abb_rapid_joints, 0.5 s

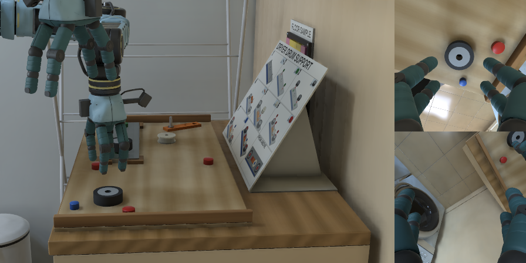R joints 119 -8 -120 32 -47 99 125, 574 -24 302, -1 0 -100, 0 100 0, 112, tips 19 -66 131, 19 66 131, -19 66 131, -19 -66 131. L joints 83 46 -86 104 -95 90 23, 471 174 96, -1 1 -100, 82 -57 -1, 57, tips 18 37 131, 19 -36 131, -19 -37 131, -19 37 131. Torso joints 736. Base. Camera 1146 -656 473, -47 83 -29, 87 50 1
T_ROB_R: MoveAbsJ [119.0,-7.7,-120.1,31.6,-47.1,98.6,124.9], vmax, fine, tool0;
T_ROB_R: g_MoveTo 111.7;
T_ROB_R: Set_thumb [18.6,-65.9,131.1];
T_ROB_R: Set_index [18.6,65.7,131.2];
T_ROB_R: Set_middle [-18.6,65.7,131.2];
T_ROB_R: Set_ring [-18.6,-65.7,131.2];
T_ROB_L: MoveAbsJ [82.9,46.4,-85.8,103.9,-95.0,90.5,22.6], vmax, fine, tool0;
T_ROB_L: g_MoveTo 56.9;
T_ROB_L: Set_thumb [18.2,36.7,130.5];
T_ROB_L: Set_index [18.6,-36.3,130.8];
T_ROB_L: Set_middle [-18.6,-36.6,131.1];
T_ROB_L: Set_ring [-18.6,36.9,130.8];
Set_torso [735.9];
Set_base [0.0,0.0,0.0];

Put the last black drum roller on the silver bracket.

T_ROB_R: MoveAbsJ [119.2,-7.8,-120.1,31.8,-47.0,98.6,125.1], vmax, fine, tool0;
T_ROB_L: MoveAbsJ [82.9,46.7,-85.8,104.2,-95.0,90.5,22.6], vmax, fine, tool0;
T_ROB_L: g_MoveTo 57.1;
T_ROB_L: Set_thumb [18.8,36.9,130.5];
T_ROB_L: Set_index [18.6,-36.5,130.8];
T_ROB_L: Set_middle [-18.6,-36.9,131.1];
T_ROB_L: Set_ring [-18.6,37.6,130.8];
Set_base [-0.3,0.2,0.0];
